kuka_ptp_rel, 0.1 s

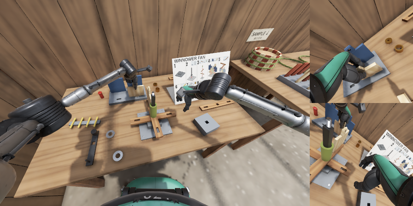R joints 56 57 -59 126 44 -72 51, 468 -128 170, -1 6 -100, 97 23 1, 52, tips 15 13 124, 23 80 126, 7 80 126, -10 41 65, -22 39 59. L joints 70 25 -67 70 33 -70 59, 669 141 112, -1 0 -100, -97 -25 1, 5, tips 15 -34 125, 24 -53 126, 6 -54 125, -10 -41 58, -21 -40 52. Torso joints 251. Base. Head 1 42. Camera 134 1 560, 66 1 -75, 2 -100 0

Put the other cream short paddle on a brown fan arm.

L: PTP_REL {A1 0.33, A2 1.75, A3 0.80, A4 2.96, A5 1.26, A6 -1.08, A7 -1.61}
L: GRIP(0.0)
L: SET_ring({ring_x -0.9, ring_y -0.7, ring_z -0.7})
